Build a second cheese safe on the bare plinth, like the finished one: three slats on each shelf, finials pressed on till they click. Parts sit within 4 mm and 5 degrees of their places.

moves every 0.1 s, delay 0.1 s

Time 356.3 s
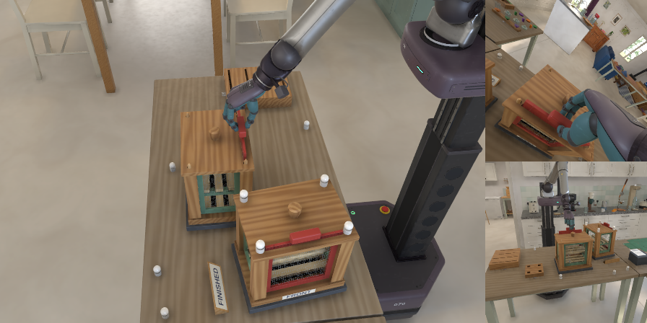C546 R496703481499600500401499488015t515531624i524562625m506561625r490543556l478542551e576579487

R501510501
R501506501
hold
hold
Rt500509498i500496499m500494498
R501499501t500503499i500499499m500498499
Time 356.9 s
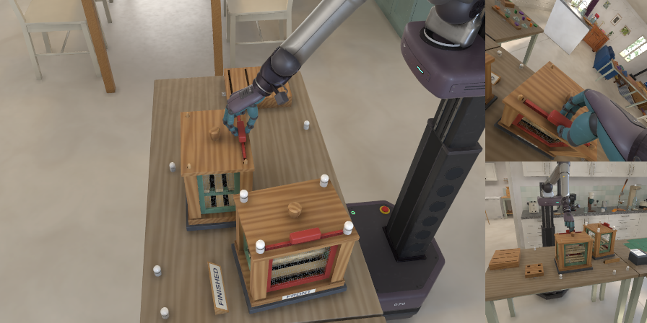C546 R496705481499600501401499488017t515530624i524562625m506561625r490543556l478542551e576582484

R501498501t500499500i500501500m500501500
R501497501t500497500i500503500m500503500
R501492502t500495500i500505500m500505500
R501487502t500492500i500508500m500509500r500499502l501498504
R501480501t500495500i500506500m500507500r500498506l500499503
R501475501t500498500m500504500r500499504l501498506
R501475501l501500503
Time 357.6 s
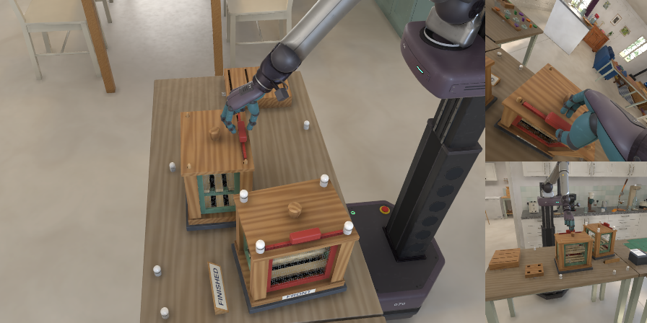C546 R496701481499600501401499488033t515523625i524570625m506571626r490541560l478540554e577577489

R501480502r500500502l500500503
R501488501l500500502
Rr500500502
Rr500500502
Rr500500502l501500501
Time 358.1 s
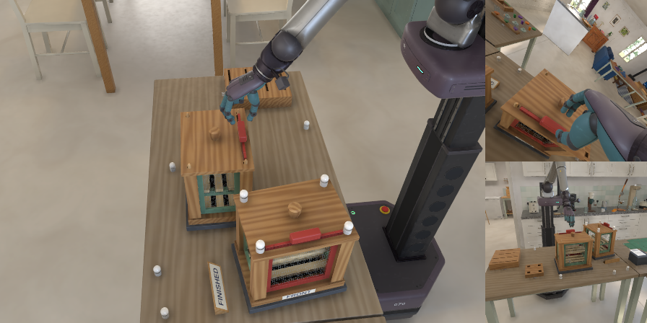C546 R496694480499600501401499488033t515523625i524571625m507571626r490541563l478540558e578573493

Rr500500502
hold
Rr500499501l500499501 B505503500
Rr500499501 B515508500
B526515500
R498502499500500500500 B535521499
